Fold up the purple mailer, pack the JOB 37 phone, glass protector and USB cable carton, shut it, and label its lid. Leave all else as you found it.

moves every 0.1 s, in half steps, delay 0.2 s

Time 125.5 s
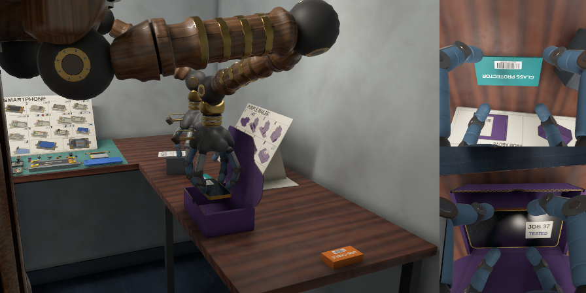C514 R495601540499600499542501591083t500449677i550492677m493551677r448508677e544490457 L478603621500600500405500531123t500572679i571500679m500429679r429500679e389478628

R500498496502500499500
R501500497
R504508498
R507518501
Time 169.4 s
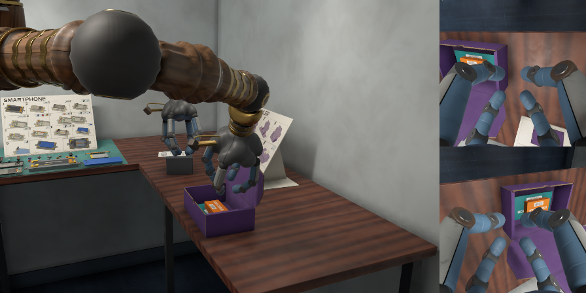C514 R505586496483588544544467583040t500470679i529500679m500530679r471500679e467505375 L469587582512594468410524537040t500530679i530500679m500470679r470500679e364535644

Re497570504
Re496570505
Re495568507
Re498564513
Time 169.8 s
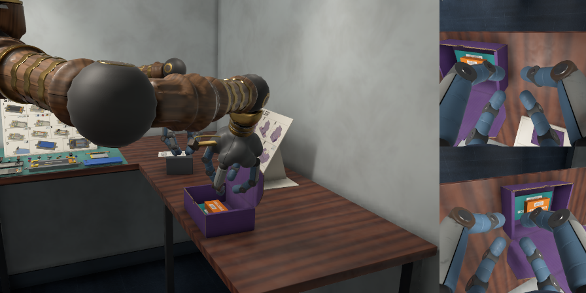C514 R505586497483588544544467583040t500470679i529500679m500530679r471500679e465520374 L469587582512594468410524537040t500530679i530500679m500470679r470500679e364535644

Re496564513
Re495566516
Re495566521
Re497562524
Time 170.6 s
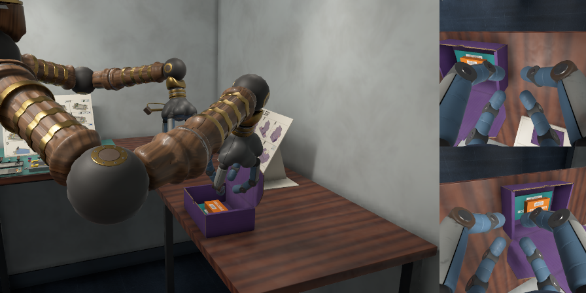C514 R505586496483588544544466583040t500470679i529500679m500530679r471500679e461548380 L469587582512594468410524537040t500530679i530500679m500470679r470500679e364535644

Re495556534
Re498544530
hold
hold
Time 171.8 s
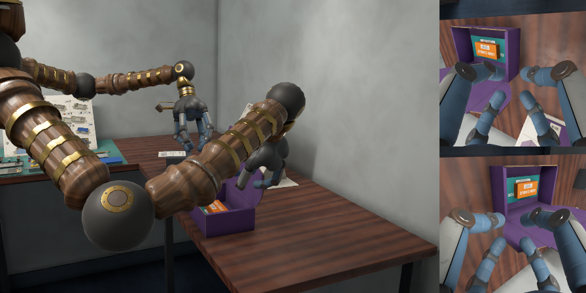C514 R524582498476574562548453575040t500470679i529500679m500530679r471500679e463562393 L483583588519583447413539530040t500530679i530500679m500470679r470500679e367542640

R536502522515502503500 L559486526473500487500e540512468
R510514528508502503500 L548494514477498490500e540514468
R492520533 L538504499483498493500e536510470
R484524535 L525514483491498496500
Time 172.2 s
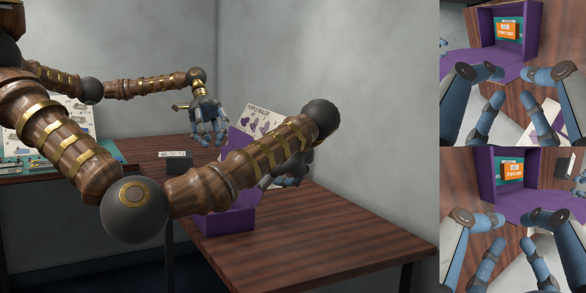C514 R533582503473565571550446568040t500470679i529500679m500530679r471500679e466563399 L497581593525568431417551520040t500530679i530500679m500470679r470500679e375544634

R483524536 L516520469
R484520531 L511524465
R487514523502500499500 L510526463501500497500
R492506511 L508522471
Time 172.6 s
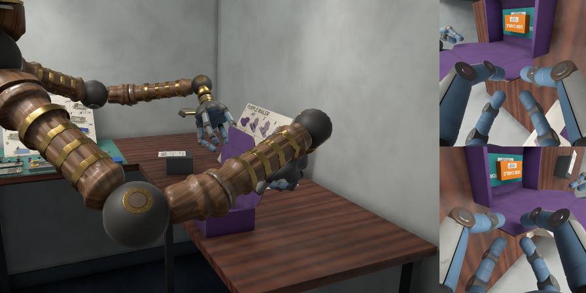C514 R530588511473565572551446567040t500470679i529500679m500530679r471500679e465567403 L502585587526564428417554518040t500530679i530500679m500470679r470500679e379547630

L504514478
L501506488
L498502496
hold
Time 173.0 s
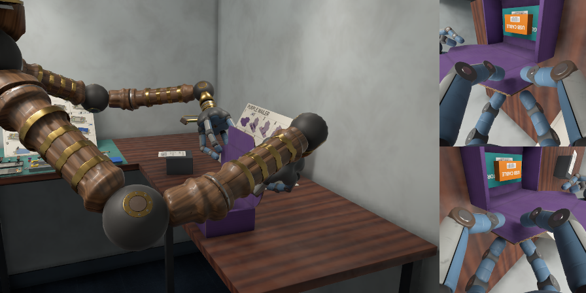C514 R530589512473564572550446567040t500470679i529500679m500530679r471500679e465568403 L503589582527564428418554518040t500530679i530500679m500470679r470500679e380550627

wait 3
R496498502
R497498504 L496496500
hold
hold
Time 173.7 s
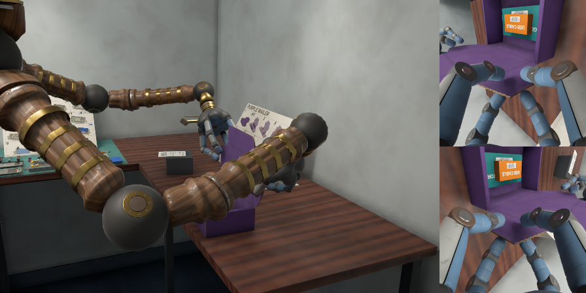C514 R530589512473564572550446567040t500470679i529500679m500530679r471500679e465568404 L504589582527564428418554518040t500530679i530500679m500470679r470500679e380550627

hold
R498498496t500505500i495500500m500495500r505500500 L496498505t500496500i495500500m500505500r505500500
R499498494 L495498507
R500496496t500505500i494500500m500495500r505500500 Lt500495500i495500500m500506500r506500500
R498496496t500505500i494500500m500494500r505500500 L495498503t500496501i495500500m500506500r506500500
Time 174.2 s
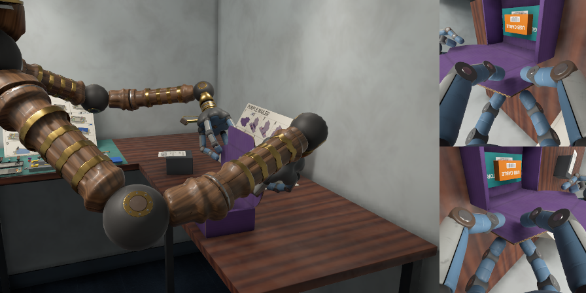C514 R530589512473564572550446567035t500473679i528500679m500528679r472500679e465568403 L503589583527564428418554518036t500528679i528500679m500472679r472500679e379550628

Rt500505500i494500500m500494500r505500500 Lt500496500i495500500m500506500r506500500
Rt500505500i494500500m500494500r505500500 Lt500495500i494500500m500506500r506500500
Rt500505500i494500500m500494500r505500500 Lt500494500i494500500m500506500r506500500
Rt500505500i494500500m500494500r505500500 L497498499500498500500t500495500i494500500m500506500r506500500
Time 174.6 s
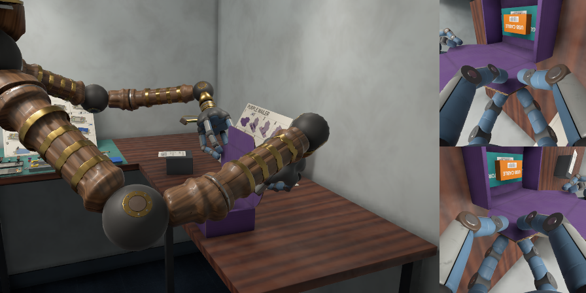C514 R530589511473564572550446567022t500479679i521500680m500521679r478500679e465568403 L503589584527564428418554518024t500522679i522500679m500479679r479500679e379550628

R496498500500506500500t500505500i493500499m500494499r506500500 L496498500500494500500t500495499i494500499m500507499r506500499
R493498499500514500500t500506500i493500499m500493499r506500500 L493498499500488500500t500494499i494500499m500507499r507500499e483504511
R490498498500522500500t500506499i495500499m500494499r506500499 L490498498500478500500t500495500i494500499m500507499r506500499
R486498498500530500500t500501499i497500499m500498499r502500499e464526478 L487498498500470500500t500500499i498500499m500503499r502500499
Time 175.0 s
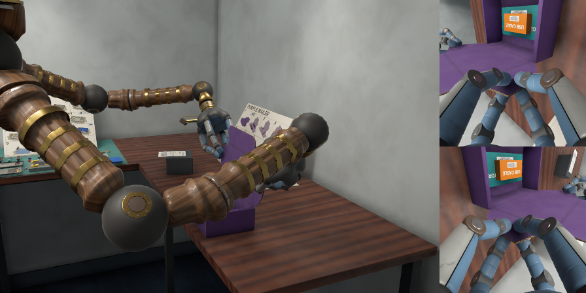C514 R530589511475564572552446566011t500484679i515500680m500515679r483500679e464568403 L503589583528564429418554516012t500516679i516500679m500485680r485500679e378551628

R484498499499534498500t500510493i483501489m501484489r517499489 L484498495500466500500t500491494i484499490m500517489r517501489
R481498499500536500500t500520486i469501477m501470478r530499478 L484498490499464498500t500482487i470499478m500530477r530501477
R481498499500536500500t500526481i461502468m501463470r538498469 L484498490499462498500t500476483i462498470m500537469r538501469
R480498497500536500500t500524483i462502470m501464472r537498472 L482498491500464500500m500536471
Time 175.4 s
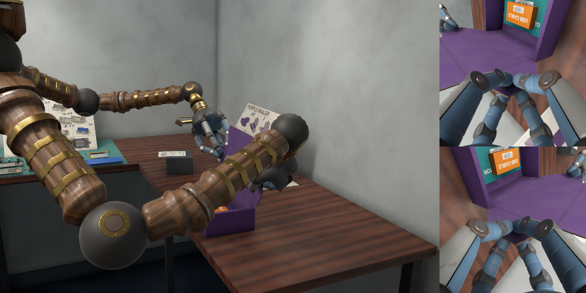C514 R528589511493565576566446552003t500488678i512499679m499511678r487501678e452577397 L501589583544565438416554496004t500513677i513502678m500489679r488500679e364557634

R479496499500536500500m501465472r536498472 L481496490500464500500t500478485i465496472m500535472r536501471
R479498502500538500500e454536499 L483496489500462500500e467516506
R479498502500538500500i463503470 L484498486499464498500i465495472e474516502
R479498502500536500500 L485498485499464498500e481524494
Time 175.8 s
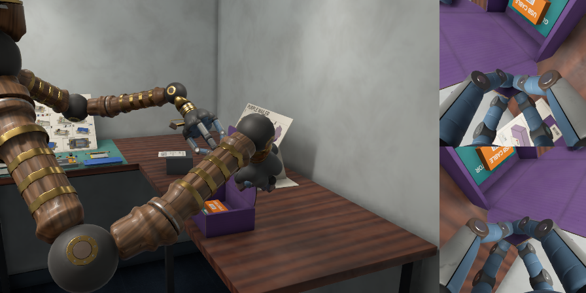C514 R525589511514564575578446531001t500490677i511498678m499510677r488501678e441586395 L499589581560565453420554473001t500511676i511503677m500490678r489499678e355562636

R478498505500536500500 L487498484500462500500
R479498507500536500500 L489498483500462500500
R480498508499536498500 L489496483500464500500
R480498510497536499500r535496472 L491498482500464500500t500479485i465494472m500535471r536503471
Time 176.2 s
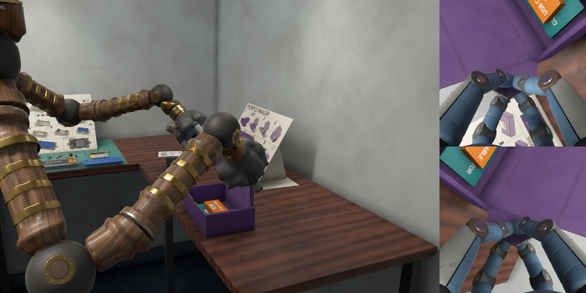C514 R522589511535564569584446508001t500490677i511499678m499510677r488501678e431594399 L497589578571565471431554452001t500511676i511502677m500490678r489499678e352568634

R480498513498538501500 L493498481500462500500
R480498513500538500500 L493498481500462500500
R482500514500536500500 L494498480500464500500i465493472e528526458
R482500514500532500500t500518488i471503479m501473481r528497481 L495498482502466499500t500484490i473496481m500528480r529502480e532520461
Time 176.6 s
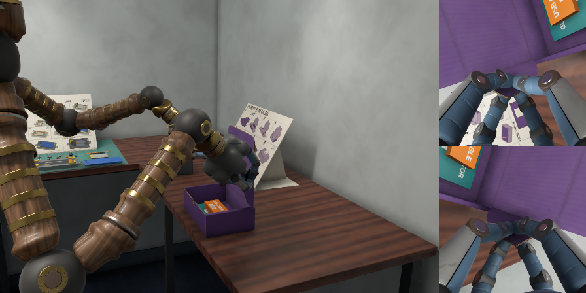C514 R519589513552564556583446485001t500490677i511499678m499510677r488501678e425603410 L495589575576565491447554435001t500511676i511502677m500490678r489499678e355577625

R484500513499522498500t500506496i489501494m501490494r510499494 L496500484502476499500t500494497i490498494m500510494r510501494e525514471
R487500509497512499500t500499500i501500500m500501500r499500500 L495502487500486500500t500501500i501500500m500499500r499500500e516508483
R489500506498500501500t500499500i501500500 L495500491500498500500
R491502505500492500500i501500499m501501499r500500499 L495500494500508500500
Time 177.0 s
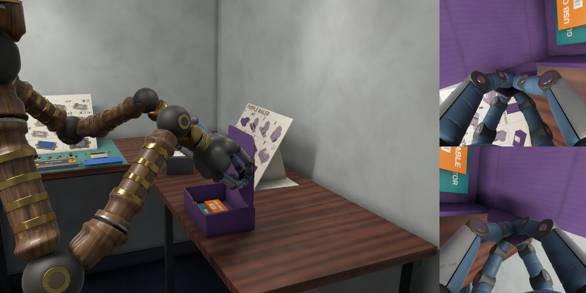C514 R516589515563564544578446468003t500489677i511499679m499511678r487501678e422606418 L495589572576564507462554425003t500512677i512502678m500489678r488499678e359580619

R491502505500488500500i500500499r501499499 L493500495500512500500t500498499
R489502506500486500500t500499499i501500499m501500499r500499499e508492480 L494500492500514500500t500500499i501500500m501500499r500501499
R488502504500484500500t500498500i502500500m501501499r499499499e509490477 L494502492500516500500i502500499m502500498
R487500505500484500500m502500499 L494502489500516500500i501500499
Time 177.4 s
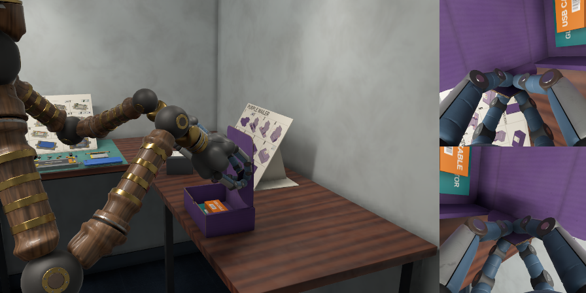C514 R515589516560564547579446472007t500488677i514499678m498514678r485502678e421606415 L494589571577564504458554427007t500513677i514502678m498487679r486499679e357580621

R485500510500482500500t500494501i506500501m503505500r495498500 L494502485500518500500t500504501i505500500m503493499r495501500
R483502511500480500500t500496501i504500500m504504500 L494502480500520500500t500505501i504499501m504494499r495501500
R484502513500478500500t500491501i508500500m506508500r493499501 L495502482500520500500t500510502i508499501m505490499r491501500
R485502515500478500500t500495501i504501500m507504500r497500501 L495502482500522500500i504499501m507494500r496500501e496482518
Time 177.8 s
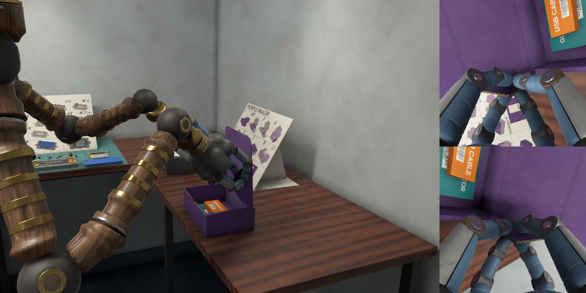C514 R513590517554564555582446483016t500483678i517499679m496519678r482501678e422604411 L493590568576564494449554433015t500516677i517502677m496482678r483499678e355578623

R484502517500476500500t500490501i508501501m508507499r493500501 L499502480500524500500t500513502i508499501m508491500r492500501e498476522
R486504516500474500500t500496500i504501500m508503499r496500500 L501502484499524498500t500505500i505499500m508495500r496500500e499476521
R489504510500474500500t500493500i508500500m509508499r492500501 L498502488497526499500t500506500i509499500m509490500r491500500e498478522
R494502501500476500500t500498499i503500499m508504499r496500500 L495502498498526501500t500501500i505500500m509493501r495500500
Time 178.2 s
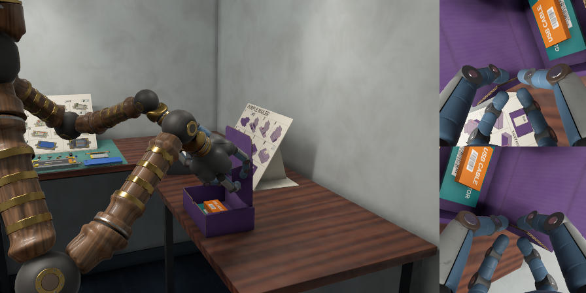C514 R510591520544564562584446496036t500474679i526500680m496529679r476500679e424601407 L493591564574564482439555442037t500529679i526500680m495472677r475500679e354574627

R500502482502478499500t500493500i508500500m505509500r492500500 L487502518500522500500t500506500i509500500m505489500r491500500
R507504465502480499500t500493500i507500500m503510500r492500500 L481502533499520498500t500506500m503490500r493500500
R515504451504480500500m501510500 L479504547497520495500i505500500m501491501
R524504447508480498500m500507501e497476459 L481506559496520493500e457482529
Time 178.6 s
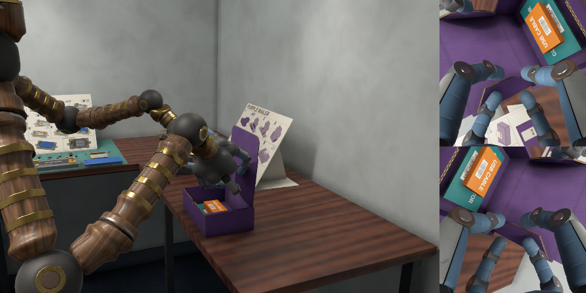C514 R509592518533564570583445511048t500468679i532500679m505535677r469500679e425597400 L492592564570564469430554454051t500533679i533500679m504463677r467500679e350570633

R532508440510478497500m498503501 L484508569494522492500m499498502
R536508439512476496500m496496501 L484508574493524490500m496504501
R532504445514478497500m496494501 L487506566492524489500m496507500
R525502458512482496500m497495501 L490502550493520490500m497506500
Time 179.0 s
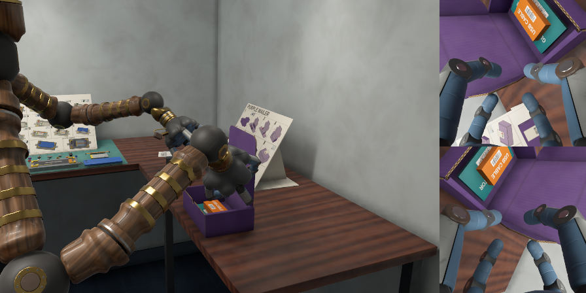C514 R515593506522559578579443521060t500463679i536500679m504543678r464500679e424593392 L488593577568559456427557463061t500537679i537500679m504456679r463500679e340568638

R514500475505490497500 L494500528
L495500507499504498500m499502500
hold
hold
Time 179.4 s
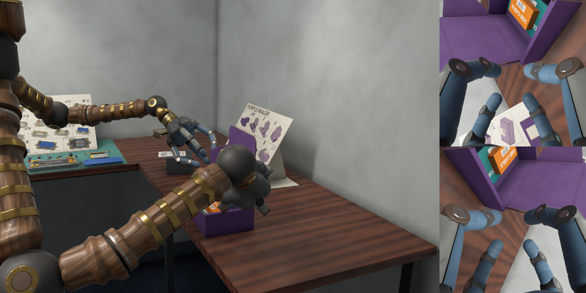C514 R520594499514553584576440525054t500463679i536500679m500538679r463500679e424592390 L487594586565553446426560469055t500537679i537500679m501462679r463500679e338569638

hold
hold
R507496505504492500500 L507496505496506497500
R518494509511484499500 L517492511492514493500
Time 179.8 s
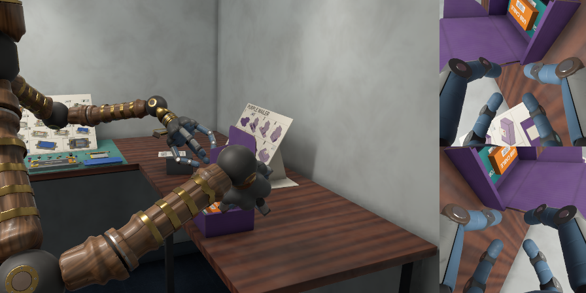C514 R519594499514553584576440525054t500463679i536500679m500537679r463500679e424592390 L486594586565553446426560470054t500537679i537500679m500463679r463500679e338569638

R530492509513476500500 L528492515488522490500e544502484
R534490514518472500500 L532490515486526487500e557502479
R531488520518476500500 L531490507488524486500e560502476
R518492527513482500500 L526492493490518489500
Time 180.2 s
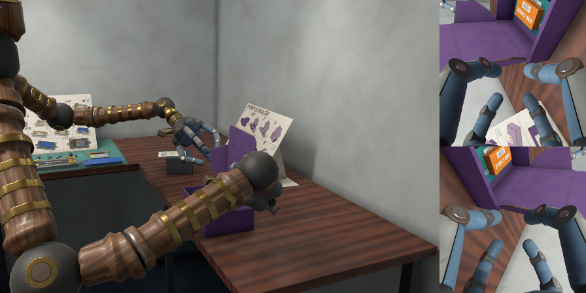C514 R525592501499544590571437531054t500463679i536500679m500537679r463500679e435588393 L492592588559544432426563476054t500537679i537500679m500463679r463500679e346569635

R502492535508488498500 L521492476495510494500
R486494543e518500518 L518496461
R480496549502500499500e510504515 L519496454499500498500
R481496550 L519498454
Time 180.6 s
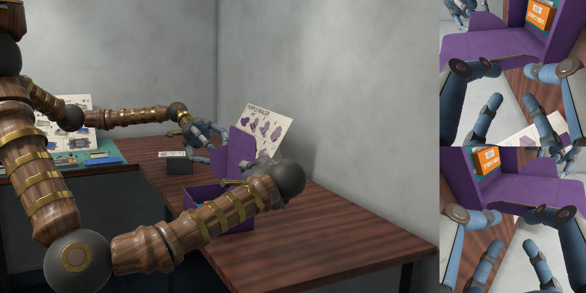C514 R527591509490538592568435534054t500463679i536500679m500537679r463500679e442586397 L498591583554538425427565480054t500537679i537500679m500463679r463500679e355570631

R484498551i501500500 L522500455
R487500549i502500501 L523500457e530492489
R488500547 L523500461e530490489
R493500542t500502500i501500502m500496500r503500500 L520498469t500497500i500500501r503500500
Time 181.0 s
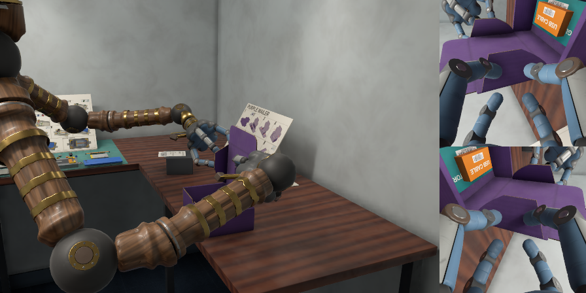C514 R524591520490537592568434534054t500463679i534500678m500537679r463500679e444587401 L503591573554537425427566480054t500537679i535500678m500463679r463500679e360570628

R494500532t500508500i494500501m500491500r509500500 L515500477t500491500i494499501r508500500
R495498521t500512500i489501500m500487499r512500500 L510498484t500488500i490499501r512500500
R495498512t500512500i487501500m500494500r513500500 L503498492t500488500i488499500r499500500
Rt500512500i486501499m500502499r499500499 L498498496t500488500i487500500
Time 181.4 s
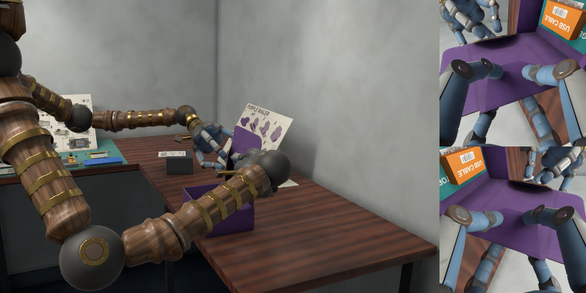C514 R523591527490537592568434534040t500471679i532499680m500531680r470500680e446587404 L507591568554537425427566480046t500529679i531500679m500463679r469499679e364569626

Rt500502499i495501497m500495498r505499497 Lt500498499i495499498m500504499r506501498
Rt500506495i486501491m501482492r517499491 Lt500491494i484499491m500519493r523501492
Rt500514489i475501482m501468483r531499482 Lt500483488i472499481m500533484r537501482
Rt500521485i468501477m501464476r537499475 Lt500476485i464499475m500537478r542501474
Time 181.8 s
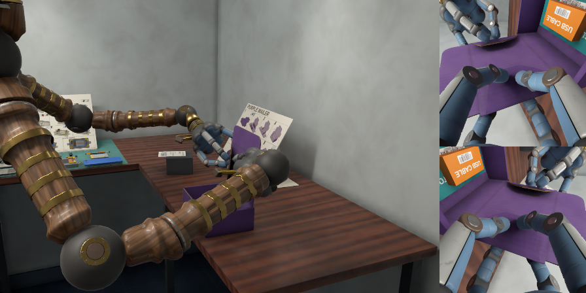C514 R523591527490537592567434534025t500480677i521499677m499525677r476501678e446588405 L507591567555537425427566480030t500519677i521501678m500469677r473499678e364569626

Rt500515490i473503481m501473481r528498480 Lt500484489i472498480m500524484r532501478
Rt500512492i477506484m502476483r525496483 Lt500486491m503520487r527505481
Ri477507484r524496483 Li474495481m503519488
Ri477508484 Li473495481r526507482
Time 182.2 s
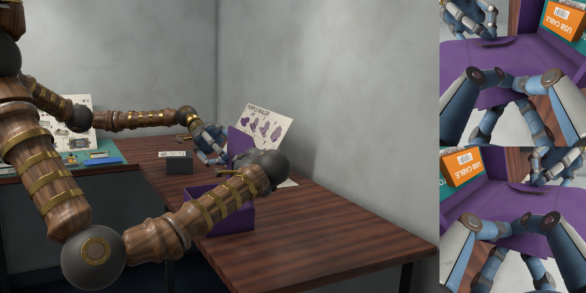C514 R523591528490537592567435534006t500487672i514494672m499513673r487503673e446587405 L507591567554537424427566480006t500510672i513504673m498484671r486495674e365569626

Rr524495483 Li473495480
Lm503519487
Li473494479r526508481
Ri477510484r524494483 Lm504519487
hold
Li472493479r526509481
hold
Lm505519487r526510481
Ri478511484r524493483 Li473492480
hold
Ri478512484r524492482 Lr525511481
Lm506519487
Rt500509494i482505489m501482488r518496488 Lt500490493i479496486m504514491r520504487
Rt500503498i494504497m500494496r507498496 Lt500496498i492498496m502505497r507503496
Rt500499500i501500500m500501500r499500500 Lt500501500i501500500m500499500r499500500
Rt500499500m500501500r499500500 Lt500501500i501500500m500499500r499500500
Rt500498500i502500500m500501500r498500500 Lt500502500i502500500m500499500r498501500
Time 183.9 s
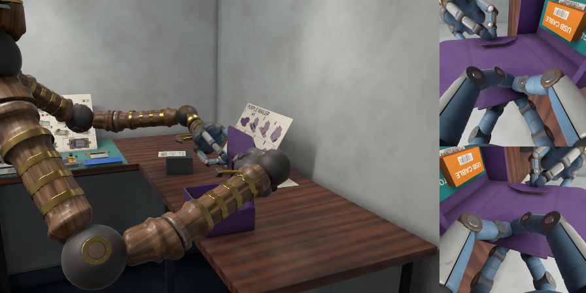C514 R523591527490537592567434534008t500487672i514494673m499514673r486503673e446587405 L507591567554537424427566480007t500511673i513504674m499484672r486495675e365569626

Rt500498500i502500500m500502500r498499500 Lt500502500i502500500m500498500r498501500
Rt500493501i507501501m501507501r492499501 Lt500509501i507499501m501493501r492502500
R496498502t500486504i513504504m501513503r487497503 Lt500517503i514497503m502484504r486504502
Rt500486505i517505506m502516505r484496504 Lt500515504i517495504m502480506r484505503
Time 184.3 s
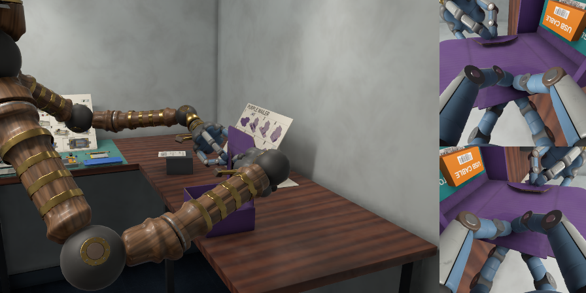C514 R523591527491537592568434534013t500484673i517494673m499517674r483504674e446587404 L507591568555537425427566480013t500514673i516505674m498481672r483495675e364569626

Rt500491504i517506506m501511504r485496504 Lt500510504i517495505m501485505r485505504
Rt500493502i517506504m500508502 Lt500507502i516496503r486504502
Rt500490501i519506502m500509501r491500501 Lt500511501i519497501m500491501r487502501
Rt500486501i520504500m500513500r489501500 L496498500t500515500i522498499m500487500r489499500
